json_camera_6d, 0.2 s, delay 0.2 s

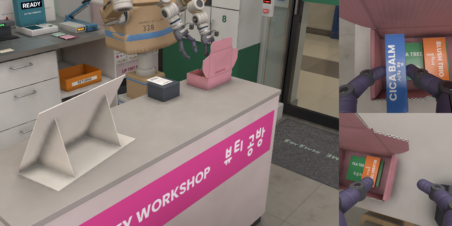R 111 -299 2061, 47 84 27, -53 52 -67, 61, tips 0 -39 146, 0 38 147. L 245 -292 2244, 34 94 8, -68 30 -67, 24, tips 0 21 146, 0 -19 146. Base. Camera 775, 0 -91 -41
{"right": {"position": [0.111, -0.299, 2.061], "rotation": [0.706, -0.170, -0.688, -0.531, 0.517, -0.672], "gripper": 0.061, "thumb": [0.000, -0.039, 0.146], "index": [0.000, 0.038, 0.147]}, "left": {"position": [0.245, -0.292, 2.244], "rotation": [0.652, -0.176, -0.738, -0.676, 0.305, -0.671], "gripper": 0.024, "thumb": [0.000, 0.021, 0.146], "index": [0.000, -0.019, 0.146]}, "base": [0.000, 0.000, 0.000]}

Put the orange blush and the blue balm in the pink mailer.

{"right": {"position": [0.092, -0.306, 2.035], "rotation": [0.737, -0.125, -0.664, -0.496, 0.566, -0.658], "gripper": 0.061, "thumb": [0.000, -0.039, 0.146], "index": [0.000, 0.039, 0.146]}, "left": {"position": [0.242, -0.229, 2.238], "rotation": [0.652, -0.181, -0.736, -0.676, 0.301, -0.672], "gripper": 0.009, "thumb": [0.000, 0.014, 0.144], "index": [0.000, -0.010, 0.143]}, "base": [0.000, 0.000, -0.001]}
